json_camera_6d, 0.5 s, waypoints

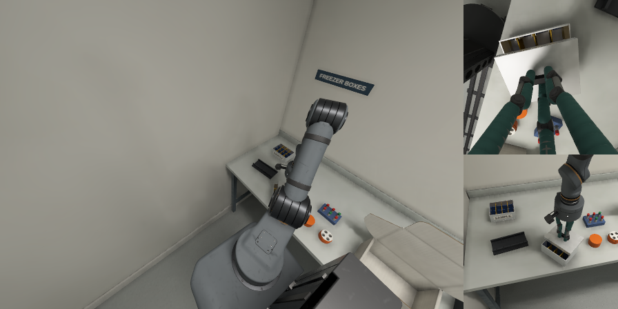R 313 202 867, 0 71 71, -26 -68 68, 19. Base. Camera 860, 0 -71 -71
{"arm": {"position": [0.313, 0.202, 0.867], "rotation": [-0.964, 0.185, -0.188, -0.264, -0.682, 0.682], "gripper": 0.019}, "base": [0.000, 0.000, 0.000]}

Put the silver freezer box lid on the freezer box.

{"arm": {"position": [0.293, 0.204, 0.878], "rotation": [-0.964, 0.191, -0.184, -0.265, -0.681, 0.683], "gripper": 0.000}, "base": [0.000, 0.000, 0.000]}
